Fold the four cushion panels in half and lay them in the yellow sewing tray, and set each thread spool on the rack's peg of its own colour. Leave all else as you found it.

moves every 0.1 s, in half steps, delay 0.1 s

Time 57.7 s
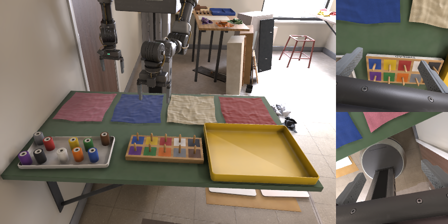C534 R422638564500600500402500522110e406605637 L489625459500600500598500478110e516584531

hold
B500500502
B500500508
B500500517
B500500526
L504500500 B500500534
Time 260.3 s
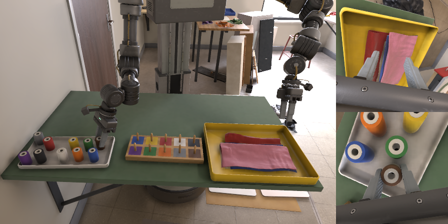C534 R432658426469592478440499580035e455605507 L625633436492590456495456410050e662540511

Re453496521
Re460496517
Re464496516
R500498500e468494514
R500486500e469494510
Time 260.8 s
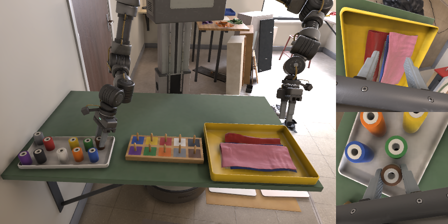C534 R432658426469593478440499580035e443604511 L625633436492590456495456410050e662540511

R500472500e471492503
R500454500
R502444500
R504434498500498500500
R514430498500492500500
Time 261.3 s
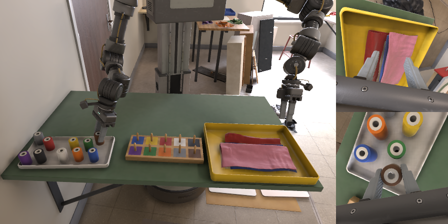C534 R433650426469592477440499580035e434601512 L625633436492590456495456410050e662540511

R541434495500482498500
R572448490500474498500
R588470486500470500500
R592488485500466500500
R594498487502466500500
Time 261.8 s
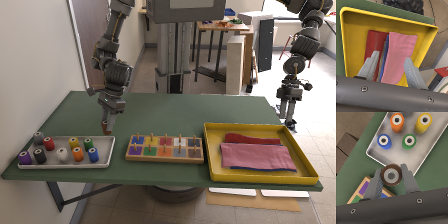C534 R445636424474592473427500569035e428598506 L625633437492590456495456410050e662540511

R598500488500464500500
R598500486500464500500
R602500486500464498500
R605498484500466498500
R606500487500466498500
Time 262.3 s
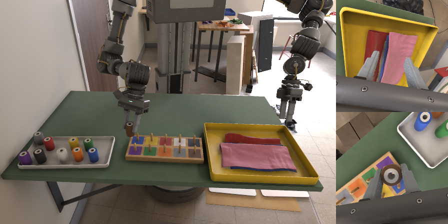C534 R469635420483593466410499544035e437600501 L625633436492590456495456410050e662540511

R606500487500466500500
R606500487500464500500
R604500486500464500500
R606498487500466498500
R606498487498466498500
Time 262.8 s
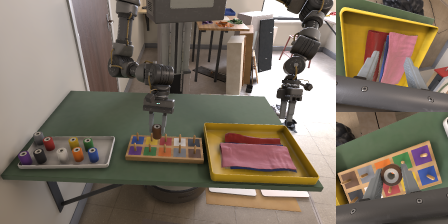C534 R496636417493593463401499515035e451601495 L625633436492590456495456410050e662540511

R602500488500466498500
R596500489500466500500
R586500490500470500500
R572506490500474500500
R557512493500480498500
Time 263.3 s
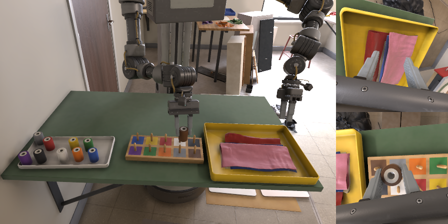C534 R521636414504593463401499486035e469601491 L625633436492590456495456410050e662540511

R543516495498486498500
R531516498498490500500
R516508498500494500500
R506502499
hold
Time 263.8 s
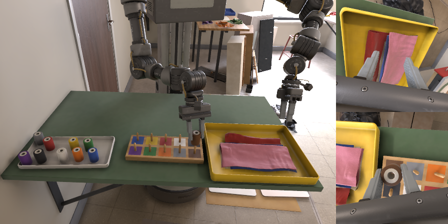C534 R531639413509593464403499474035e476600491 L625633436492590456495456410050e662540511

hold
hold
R500500502
R500504502
R498508502
R498510502
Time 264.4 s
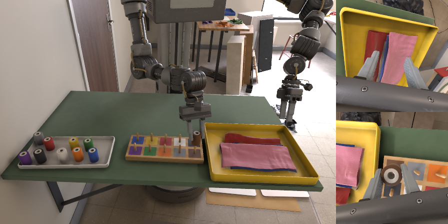C534 R531640413510593464403500474035e477600491 L625633436492590456495456410050e662540511

R500510502
R500512502
R500512500
R500512500
R500512500
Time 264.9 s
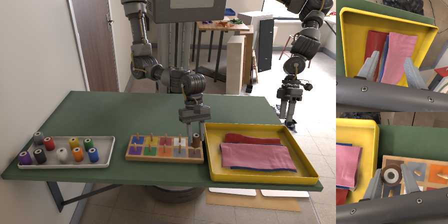C534 R531643413510593464403500474035e477600492 L625633436492590456495456410050e662540511

R500512502
R500512500
R500512500
R498512500
R498512502
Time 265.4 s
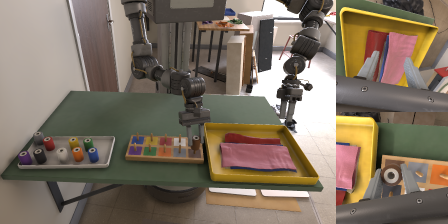C534 R531646413510593464403500474035e477600493 L625633436492590456495456410050e662540511

R500512500
R500512500
R500510500
R500510502
R500512500
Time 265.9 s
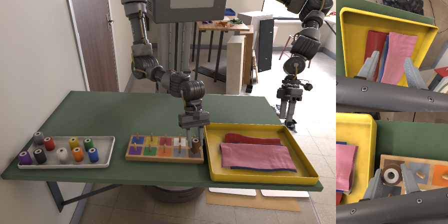C534 R531649413510593464403500474035e477601493 L625633436492590456495456410050e662540511

R500512500
R500512500
R500510500
R500510500
R500510500
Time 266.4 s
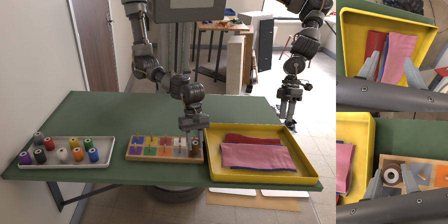C534 R531652413510593464403500474035e478601493 L625633436492590456495456410050e662540511

hold
hold
R500502502500500500512
hold
hold
hold
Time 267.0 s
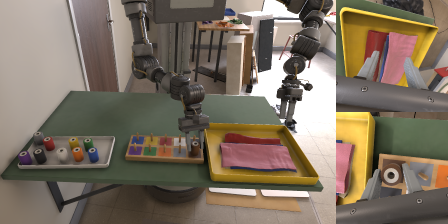C534 R531653413510593464403500474046e478601494 L625633436492590456495456410050e662540511

hold
hold
R500484498
R500470498
R498456500
R494450501500502500500
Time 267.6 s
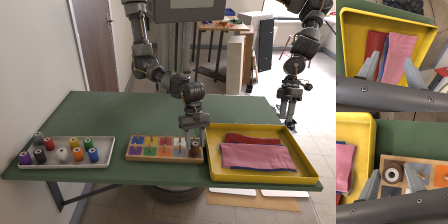C534 R531649413510593464403500474047e477601493 L625633436492590456495456410050e662540511

R468448502500508500500
R437456505500516500500
R412474508500524500500
R405490507500528500500
R398500508502530500500
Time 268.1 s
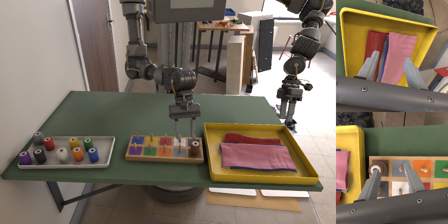C534 R518639414505593462401500486047e470602494 L625633436492590456495456410050e662540511

R396500508500530500500
R396502510500530500500
R394502509500530500500
R392502509500530500500
R392502509500528502500
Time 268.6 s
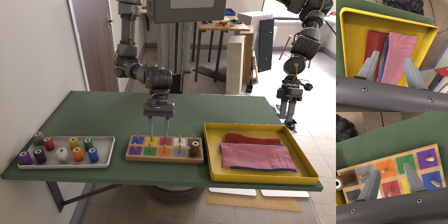C534 R492639416496593463401501512047e455603500 L625633436492590456495456410050e662540511

R392502509500528502500
R392502509500528500500
R392502509500530500500
R390504509500530502500
R392504509500530502500
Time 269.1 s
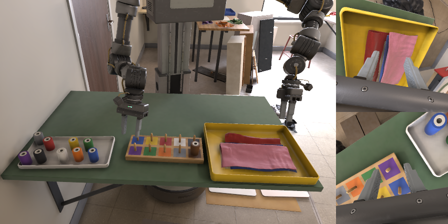C534 R464640418487593465407501537047e445604507 L625633436492590456495456410050e662540511

R394504509500530500500
R396504510500530500500
R400504508500528500500
R406506509502526502500
R414510510502524502500
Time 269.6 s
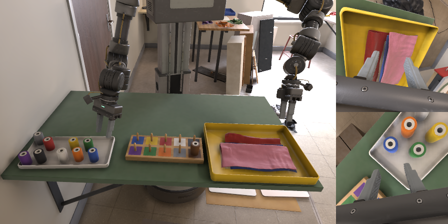C534 R438641421479593469419501559047e441603512 L625633436492590456495456410050e662540511

R427518507500520502500
R443526505500516500500
R459524503500510500500
R471518503500508500500
R484510502
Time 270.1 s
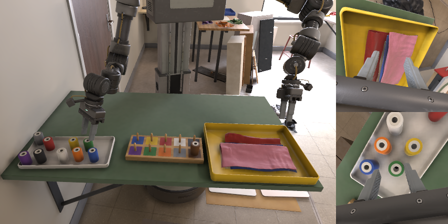C534 R423646422474593473428500570047e442604512 L625633436492590456495456410050e662540511

R494504501
hold
hold
hold
R500508500
R500516500500500502500
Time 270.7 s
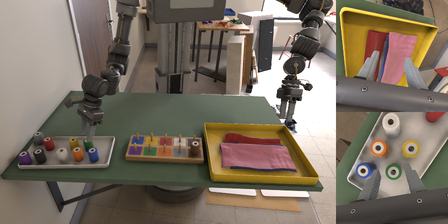C534 R421647422474593474429500571047e443604512 L625633436492590456495456410050e662540511

R500524500
R498528502
R500532502498498500500
R500530500
R502528500500500500500
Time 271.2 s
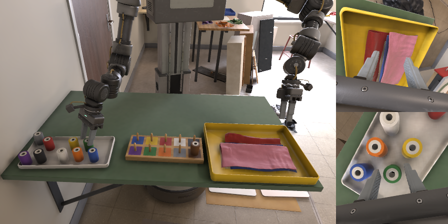C534 R421653422473593473429500570047e446605513 L625633436492590456495456410050e662540511

R500520500
R500512500
R500504500
hold
hold
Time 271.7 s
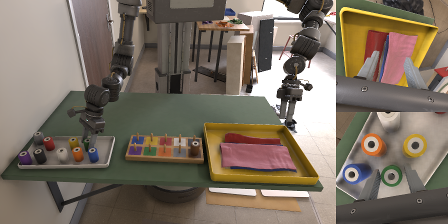C534 R421658422473593473429500570047e448605513 L625633436492590456495456410050e662540511

R500500500500500500497
hold
hold
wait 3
R500500500500500500497
hold
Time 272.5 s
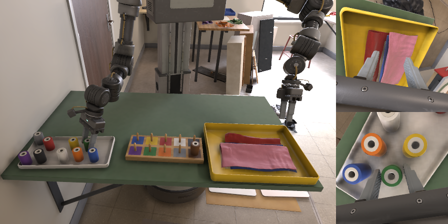C534 R421658422473593473429500570044e448605513 L625633436492590456495456410050e662540511

R500500500500500500497
hold
R500498500500500500497
hold
R500500500500500500497
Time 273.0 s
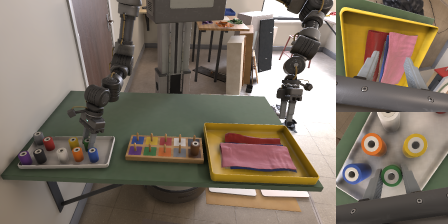C534 R421658422473593473429500570036e448605512 L625633436492590456495456410050e662540511

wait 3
R500486500
R500470500
R500452502
R500440502
R504430500500498500500
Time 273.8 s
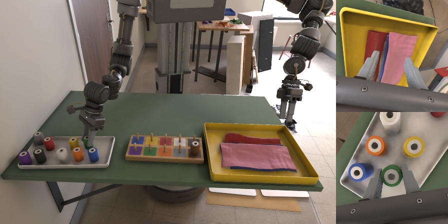C534 R421652422473593473429500570035e445605513 L625633436492590456495456410050e662540511

R514428498500496500500
R541438495500490500500
R567452492500486500500
R582472492500480500500
R586488490500474500500
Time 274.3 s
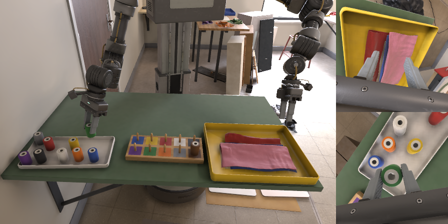C534 R429637422475592471425500566035e435602511 L625633436492590456495456410050e662540511

R590500489500470498500
R592500487500470498500
R594500489500472500500
R596500489500472500500
R598500490500472500500
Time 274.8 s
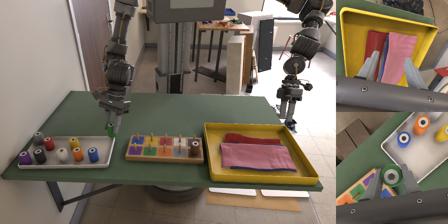C534 R451635419482592466412500547035e439602508 L625633436492590456495456410050e662540511

R598500490500470498500
R592500491500472498500
R590502491500472500500
R576506491500478500500
R563512493500484500500
